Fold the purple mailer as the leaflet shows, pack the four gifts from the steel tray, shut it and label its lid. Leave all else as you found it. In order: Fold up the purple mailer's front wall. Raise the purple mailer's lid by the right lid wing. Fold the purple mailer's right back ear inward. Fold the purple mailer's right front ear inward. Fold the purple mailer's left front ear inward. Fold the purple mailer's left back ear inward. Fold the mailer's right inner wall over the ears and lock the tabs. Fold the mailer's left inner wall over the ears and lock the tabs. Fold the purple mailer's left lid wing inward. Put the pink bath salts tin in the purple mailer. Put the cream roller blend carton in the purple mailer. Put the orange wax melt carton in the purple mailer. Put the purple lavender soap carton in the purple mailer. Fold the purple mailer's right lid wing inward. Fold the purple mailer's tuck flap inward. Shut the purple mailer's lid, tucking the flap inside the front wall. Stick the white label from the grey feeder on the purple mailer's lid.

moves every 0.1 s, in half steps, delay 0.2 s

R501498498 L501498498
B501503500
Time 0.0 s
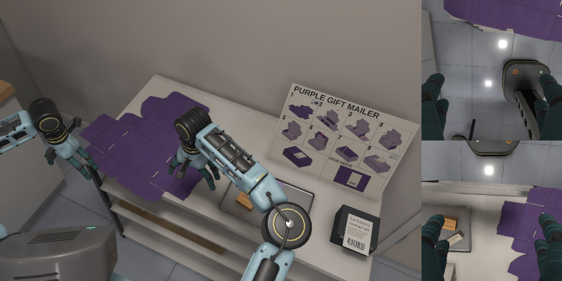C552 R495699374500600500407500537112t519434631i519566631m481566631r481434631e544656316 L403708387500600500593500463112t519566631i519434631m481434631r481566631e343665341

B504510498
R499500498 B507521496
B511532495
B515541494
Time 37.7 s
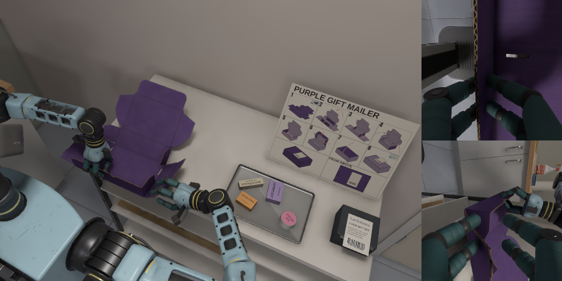C552 R467726375418541539463409518026t519479631i519521631m481521631r481476632e520679281 L411745404492598481541520589000t519499629i519487629m481487629r481499628e340685424

R417476537509500516500r500504499
R411496538499500496500
R406516542490500478500
R411538540484500465500
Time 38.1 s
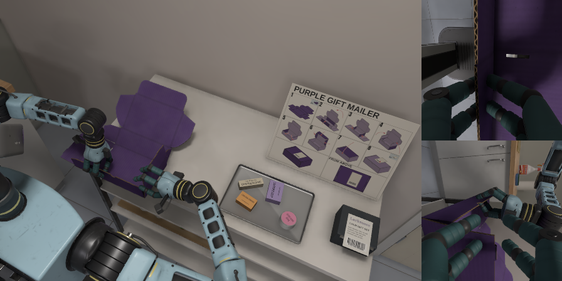C552 R453720382414530541473405513026t519479631i519521631m481521631r481480631e519693285 L411745404492598481541520589000t519499629i519487629m481487629r481499628e340685424

R424552533481500460500
R447542518480500456500r500499501
R468518498480502456500r500497501 L498502499
R485480460483502461500r500496502
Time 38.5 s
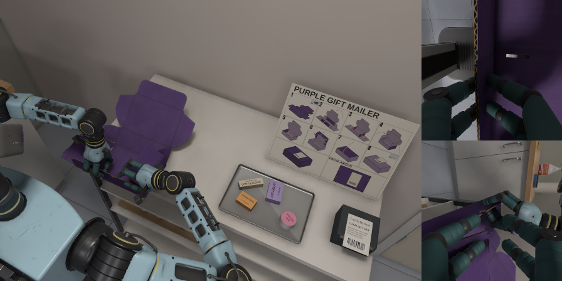C552 R440726388421548537456413521026t519479631i519521631m481521631r481483630e517704298 L411745404492598481541520589000t519499629i519487629m481487629r481499628e340685424

R496456431487500468500r500495502
R501460434493488475500r500494502
R500480461499472480500
R499498488504462482500r500498500
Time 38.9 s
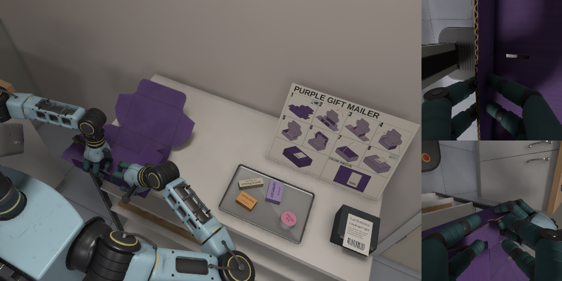C552 R437724382433568532439426528026t519479631i519521631m481521631r481481631e519701305 L411745404492598481541520589000t519500629i519487629m481487629r481499628e340685424

R499506502506456482500r500500499
R497508505506456482500
R497508505506456482500
R497508505506456482500
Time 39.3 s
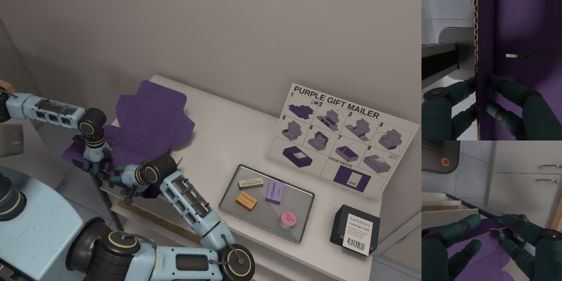C552 R438723379436574520427433513026t519479631i519521631m481521631r481479631e519701309 L411745404492598481541520589000t519499629i519487629m481487629r481499628e340685424

R497506505507456481500
R495506505507456481500
R496506507507456481500
R496508509506456482500
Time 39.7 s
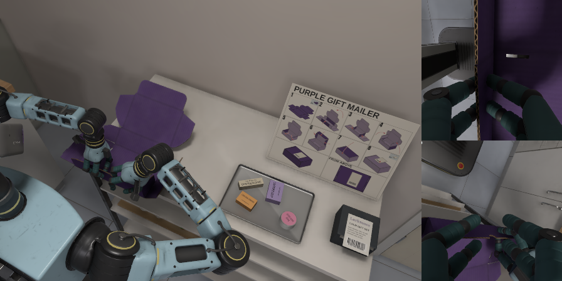C552 R437725380441580506420441491026t519479631i519521631m481521631r481479631e517703319 L411745404492598481541520589000t519499629i519487629m481487629r481499628e340685424

R496508509506456482500
R497508511506456482500
R497506511507456481500
R497506513507458481500
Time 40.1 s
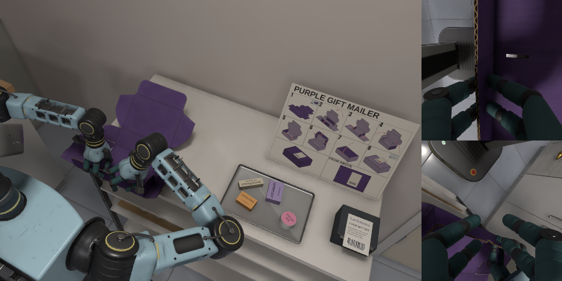C552 R437726381449586495419450468026t519479631i519521631m481521631r481479631e514703328 L411745404492598481541520589000t519499629i519487629m481487629r481499628e340685424

R498506515507458481500
R498508517507458481500
R496508518506456482500
R496506518507456481500e474478550
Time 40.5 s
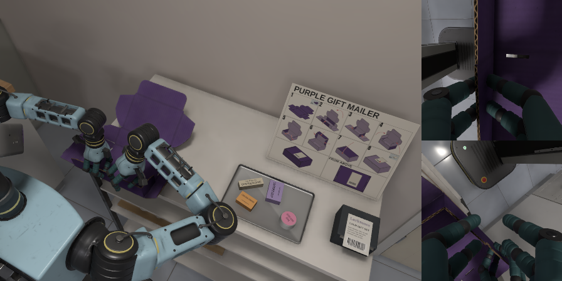C552 R437728383460591487425460447026t519479631i519521631m481521631r481479631e510701337 L411745404492598481541520589000t519499629i519487629m481487629r481499628e340685424

R496506518507456481500e479466547 Le500494500
R499506519507456481500e483458544
R499506519506456482500e478460543 Lt499481488i500535475r500476482
R498506517506456482500e478458541
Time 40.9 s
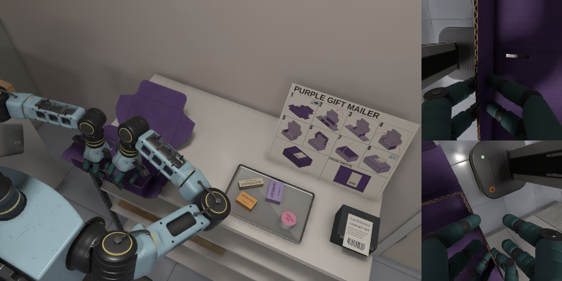C552 R437729386474595482438469428026t519479631i519521631m481521631r481479631e506698346 L411745404492598481541520589000t519499629i519487629m481487629r481499628e340685424

R498506517506460484500e479458537
R499504511505472488500e488466524
hold
L498502499500500500500
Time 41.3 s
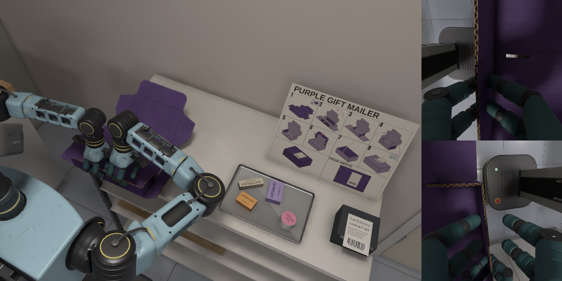C552 R437730390488597480455477414026t519479631i519521631m481521631r481479631e502691353 L411745404492598481541520589000t518500629i519487629m481487629r481499628e340684424

R499500498502498499500
hold
hold
R498538501
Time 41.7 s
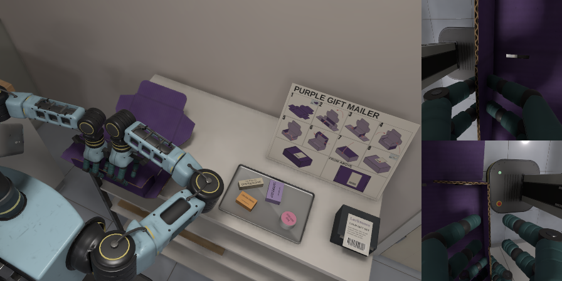C552 R437731390491598481458479412026t519479631i519521631m481521631r481479631e502689354 L411745404492598481541520589000t518500629i519487629m481487629r481499628e340684424

R497572503t500505500i500495500m500495500r500505500
R497580503
R498560501t500505500i500495500m500495500
R498532499t500505500i500495500m500495500r500505500
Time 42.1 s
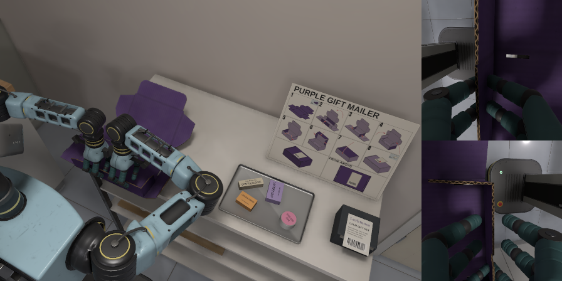C552 R437738391491598481458479412021t519482631i519519631m481519631r481481631e501691354 L411745404492598481541520589000t518500629i519487629m481487629r481499628e340684424

Rt500505500i500495500m500495500
R499504498t500505500i500495500m500495500r500505500
Rt500505500i500495500m500495500r500505500
Rt500505500i500495500m500495500r500505500 Lt501481488m500533477
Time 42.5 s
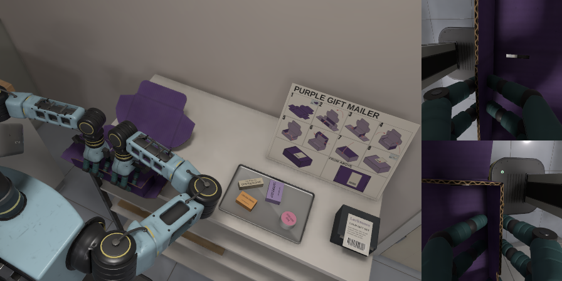C552 R437743391491598481458479412009t519488631i519513631m481513631r481486631e501694353 L411745404492598481541520589000t518500629i519487629m481487629r481499628e340684424

Rt500505500i500501500m500500499r500505500 L499504498t500485491i500528483m500527484r500481487
R500500500t500504500i500501500m500501500r500505500 Lt500495497i500510495m500510496r500493496
Rt500499500r500505500 Lt500501500i500499500m500499500r500501500
R499500498t500505497i500490496m500489496r500507496 L499502498t500503500i500497500m500497500r500503500
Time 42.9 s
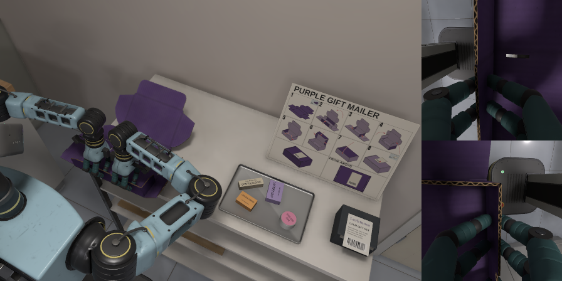C552 R437744391491598481458479412002t519493631i519511631m481511631r481492631e501694353 L411745404492598481541520589000t518500629i519487629m481487629r481499628e340684424

Rt500515491i500474486m500474486r500521487 Lt500505500i500496500m500496500r500505500
Rt500524485i500463475m500463475r500532476 Lt500519501i500488501m500488501r500518502
Rt500525484i500463473m500462472r500533473 Lt500518502r500518503
Lt500512501i500494501m500495501r500513502
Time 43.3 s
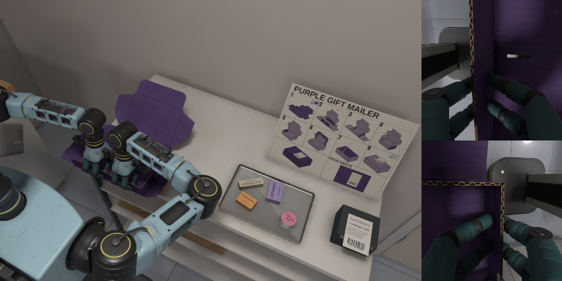C552 R437744391491598481458479412000t519495630i519509630m481509631r481496630e501694353 L411745404492598481541521589006t518504629i519482629m481482629r481504628e340685424

Rt500523485r500532474 Lt500504501i500502501m500502501r500506501
Li500506501m500506501
Rr500532475 L499496498
L501482502
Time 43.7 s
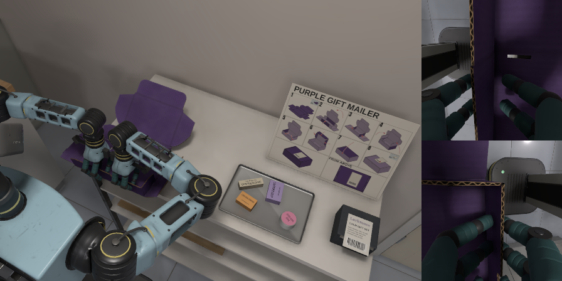C552 R437744391491598481458479412000t519496629i519508630m481509631r481496629e501694353 L411745404492598481541521589028t518520631i519476631m481476631r481519630e340685424

L503464505
L505440509
L503426512500498500500t500495500i500506500m500505500r500496501
L485438514493486498500m500501500
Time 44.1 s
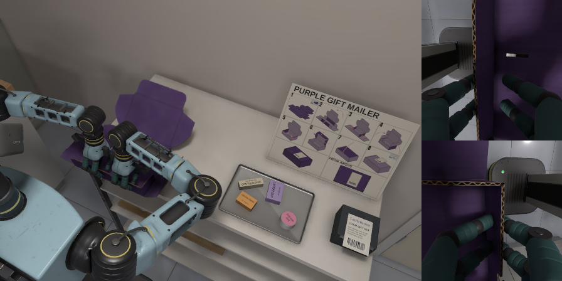C552 R437744391491598481458479412000t519496629i519508630m481509631r481496629e501694353 L411742405492598481541520589024t518520631i519480631m481480631r481519631e340684424

L465458516486472495500t500495500i500501499r500496500
L448478516481462493500t500495500r500495500
L442486516480458493500t500495500i500497500r500494500
L442488516480458493500t500498499i500506499m500506498r500495498
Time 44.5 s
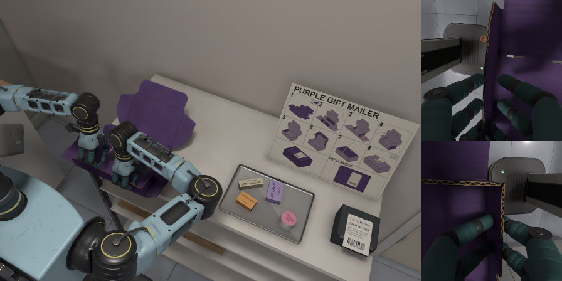C552 R437744391491598481458479412000t519496629i519508630m481508631r481496629e501694353 L409733407495597476533524591015t518515631i519483631m481481631r481516631e336680424

L440490516478458494500t500490495i500521493m500520492r500483492
L442490514480458493500t500499500i500504500m500505500r500499500
L440490514480458493500i500502502m500501502
L442488514480458493500i500497502m500497502r500503502
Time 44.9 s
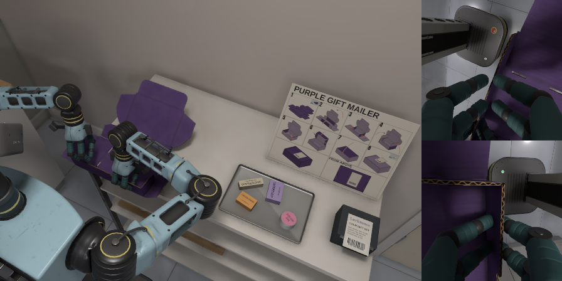C552 R437744391491598481458479412000t519496629i519508630m481508631r481496629e501694353 L399731410507593465512534593000t518507628i519492628m481491628r481505628e321681419

L442488514478458494500t500492496i500514494m500513494r500487494
Ri500463472 L442488514478458494500t500500501i500500501m500501501r500501501
L443490513480458493500t500497499i500506498m500506498r500495498
L447496510480458493500t500503502i500496502m500498502r500505502
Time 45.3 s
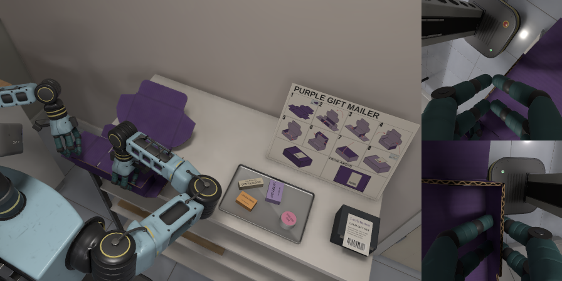C552 R437744391491598481458479412000t519496629i519508630m481508631r481496629e501694353 L389729412521588457491545589000t518507629i519494629m481492629r481505629e308680411

L450502505480458493500t500502501
L456510499480458493500
L462518491480458493500
L471528485480458493500
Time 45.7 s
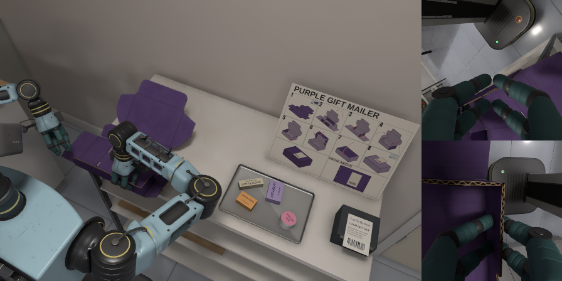C552 R437744391491598481458479412000t519496629i519508630m481508631r481496629e501694353 L381728414535581454472556578002t518509631i519491631m481491631r481509631e297678401

L476536480480458493500
L481542474480458493500
L484546471480456493500
L490548470480456493500
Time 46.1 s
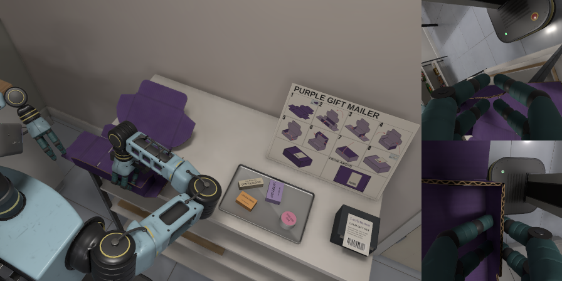C552 R437744391491598481458479412000t519496629i519508630m481508631r481496629e501694353 L376733412550574455458566562003t518510631i519490631m481490631r481510631e291675392

L497548468480456493500
L519544462480458493500
L537540459480460493500
L536526465486472495500
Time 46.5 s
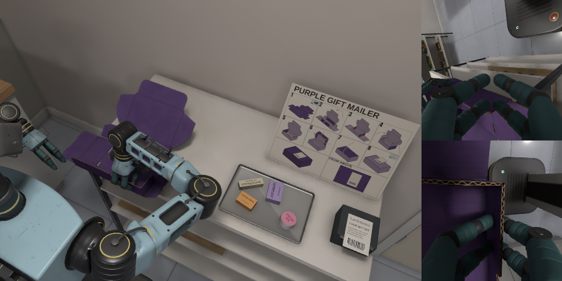C552 R437744391491598481458479412000t519496629i519508630m481508631r481496629e501694353 L375741408564566461448575541003t518510631i519490631m481490631r481510631e287673385

hold
hold
hold
L501498498500500500500
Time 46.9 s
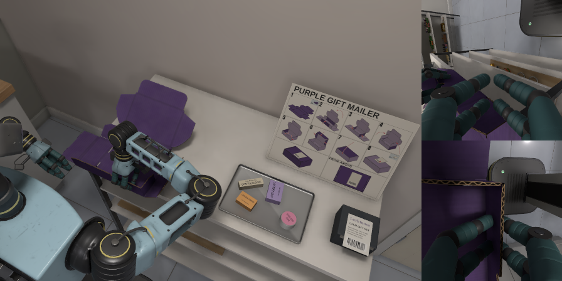C552 R437744391491598481458479412000t519496629i519508630m481508631r481496629e501694353 L380745403571562466444579527003t518510631i519490631m481490631r481510631e286673384

hold
Rt500522486i500463471m500463471r500532476
R501500498
R503500497 L504500499
hold
R503500497
L501498498
hold
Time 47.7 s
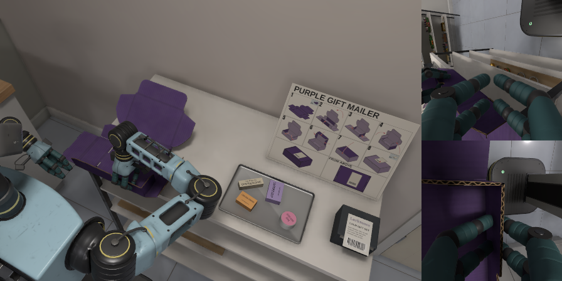C552 R437744391491598481458479412000t519496629i519508630m481508631r481496629e501694353 L380745403571562466444579527003t518510631i519490631m481490631r481510631e287673384

hold
L524496529
L550496561500498500500
L569494581
L576496583
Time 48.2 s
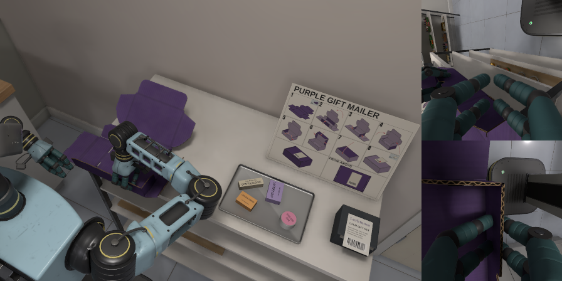C552 R437744391491598481458479412000t519496629i519508630m481508631r481496629e501694353 L382745405571562466444579527003t518510631i519490631m481490631r481510631e287673385

Rr500531477 L587496576e559536581
L596496565
L601498531
L595498493
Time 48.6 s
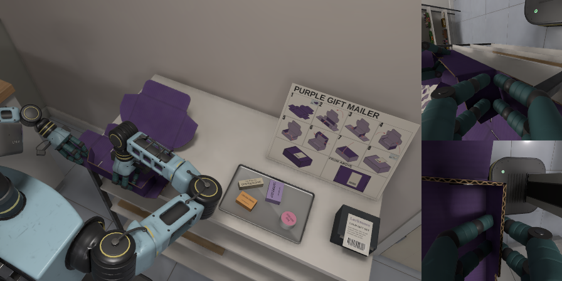C552 R437744391491598481457479412000t519496629i519508630m481507630r481495630e501694352 L395745419571561466444579526003t518510631i519490631m481491631r481510631e295681398

L579500454
L558500433
Rr500533475 L531500432i500497501
L511498447
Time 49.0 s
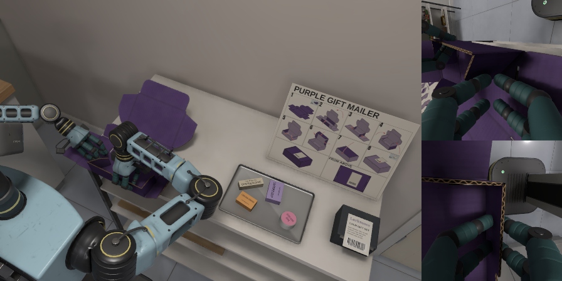C552 R437744391491598481458479412000t519496629i519508630m481508630r481495629e501694352 L410745418571562466444579526001t518510631i519492630m481490631r481510631e304685408

L500498469i500497501
L493498489
Rr500532476 L467494523
L435490557
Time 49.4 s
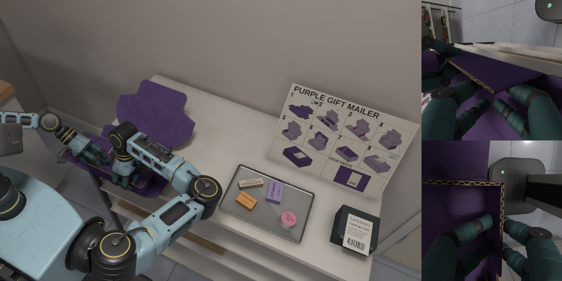C552 R437744391491598481458479412000t519496629i519508630m481508631r481496629e501694352 L412745410571562467444579526003t518510631i519491631m481490631r481510631e304685407

L411486584
L404484596i500499500
L417488609i500501500
L437492620e518496520
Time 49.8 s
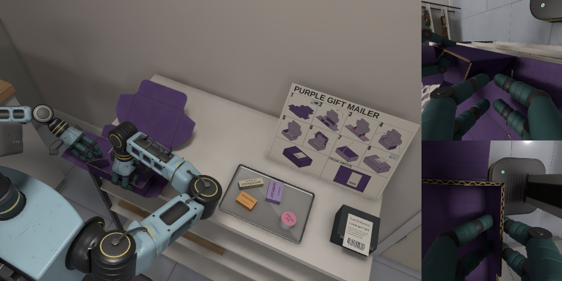C552 R437744391491598481458479411000t519496629i519508630m481508631r481496629e501694353 L402743420571562466444579526005t518510631i519489631m481490631r481510631e300683404

L461500631
L481506636
L509516634
L535522629
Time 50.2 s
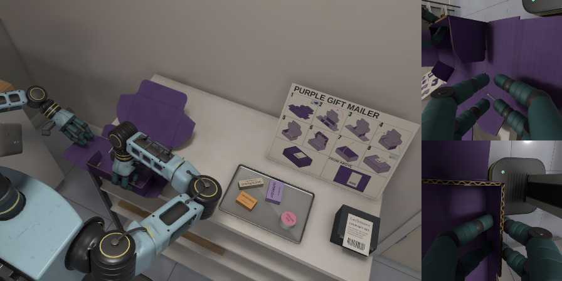C552 R437744391491598481458479412000t519496629i519508630m481508631r481496629e501694352 L392743440571561466444579526004t518510631i519490631m481490631r481510631e302683405

L558530623
L571530609
L584526560
Rt500522487i500462470m500463470r500531477 L588512505501498498500e567512519
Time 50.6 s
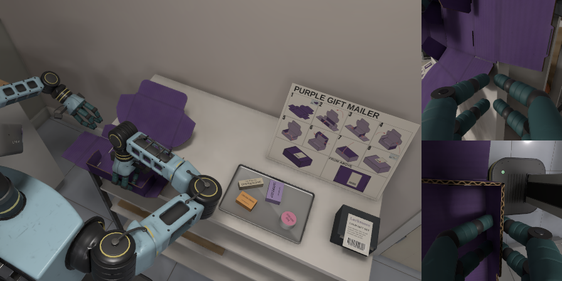C552 R437744391491598481458479412000t519496629i519508630m481508631r481496629e501694352 L397746462571561465445579526004t518510631i519490631m481490631r481510631e318688416

L561492457496498486500e497508497
L523472430491498473500e446514477
L491466420488498470500e422520465
L480470418486500471500e425526458
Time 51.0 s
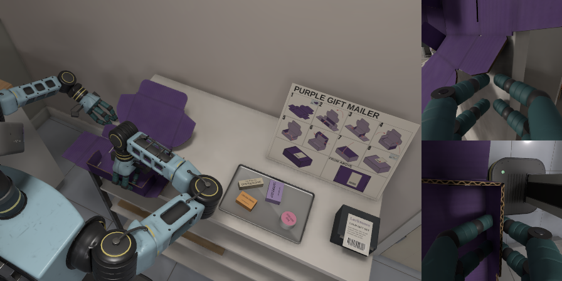C552 R437744391491598481458479412000t519496630i519508630m481508630r481496629e501694352 L409748463573558465447581525003t518510631i519490631m481490631r481510631e331692421

L480476418487500475500i500499500
L483482420490500478500
L487490421494500485500
L491500422
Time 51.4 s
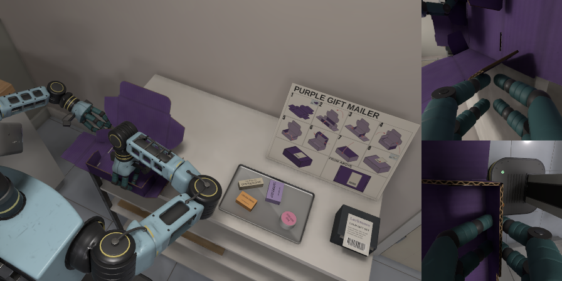C552 R437744391491598481458479412000t519495630i519508630m481508631r481496629e501694352 L406743450582543462461590518002t518510631i519491631m481490631r481510631e318695414

L498506422
L505508424500502500500i500498500
L535504437506502513500
L568498451512502528500i500498500
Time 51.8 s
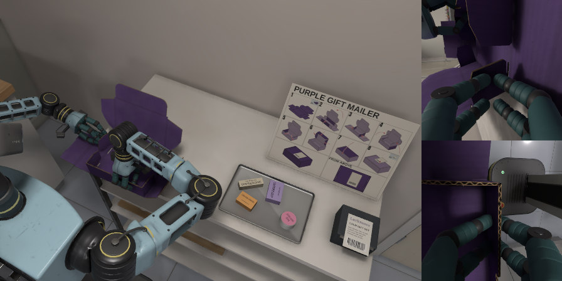C552 R437744391491598481458479412000t519495630i519508630m481508630r481496629e501694352 L405743438584538461466592516003t518510631i519491631m481490631r481510631e309695409

L594498479517502539500
L600502502519500540500i500500501
L580508520514500529500i500501500
L554512523i500501500
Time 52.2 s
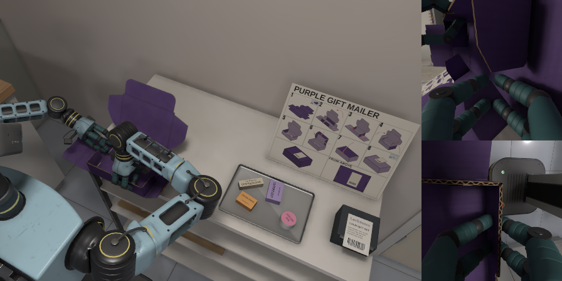C552 R437744391491598481458479412000t519495630i519508630m481508630r481495629e501694352 L415744431577553463452585522004t518510631i519489631m481491631r481510631e310693410

L529510517
L506502509
L464484505
L422468509
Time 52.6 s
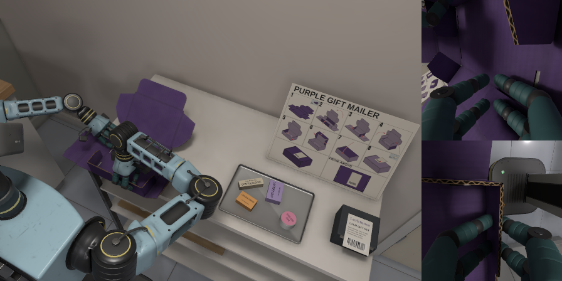C552 R437744391491598481458479412000t519495630i519508630m481508630r481495630e501694353 L424746434571561466444579526004t518510631i519490631m481490631r481509631e320694416

L396456522r500501501
L399446531499500496500
L440424533495500491500
L485406529494500487500
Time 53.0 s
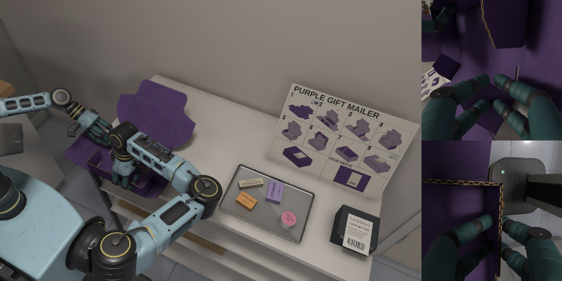C552 R437744391491598481458479412000t519495630i519508630m481508630r481495629e501694352 L412741437571562467444579526004t518510631i519490631m481490631r481510631e313691413

L509422516
L512454507r500500499
hold
L501494498
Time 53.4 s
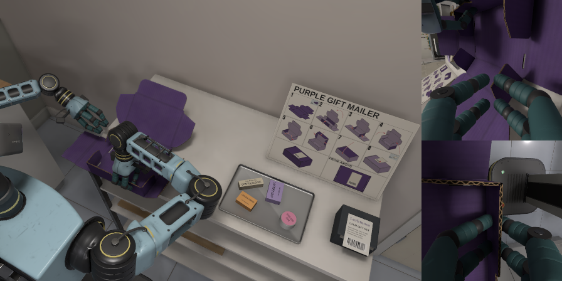C552 R437744391491598481458479412000t519495630i519508630m481508630r481495629e501694352 L409728442575557465449582524004t518510631i519490631m481490631r481510632e309688411

hold
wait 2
R501500496 L519496487
R500500492 L537492476500502500500e516498512
R501500489 L553488467
